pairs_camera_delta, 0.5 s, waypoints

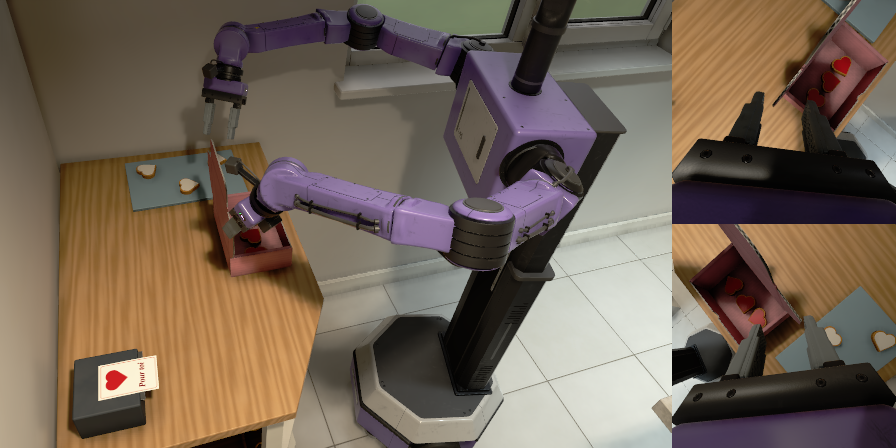R -279 -220 1279, -19 96 18, -98 -20 5, 48. L -194 0 1085, -51 33 79, 64 -46 61, 47. Base. Camera 971, 11 -72 -68

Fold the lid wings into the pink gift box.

R: position x=-21 y=+60 z=+14 rotation rx=-0.7 ry=+1.5 rz=+0.9 | L: position x=-21 y=+13 z=+37 rotation rx=+0.6 ry=-0.3 rz=-0.8 | base forward=+0 left=+0 turn_left=+0.0
